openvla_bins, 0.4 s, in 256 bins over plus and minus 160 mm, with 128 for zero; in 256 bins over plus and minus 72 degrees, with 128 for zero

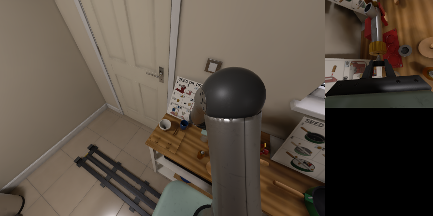R 323 136 697, 71 41 57, -42 90 -12, 30. Base. Head 29 49. Camera 1588, 0 -66 -75

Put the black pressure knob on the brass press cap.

136 131 125 128 128 128 2 128 128 128 128 128
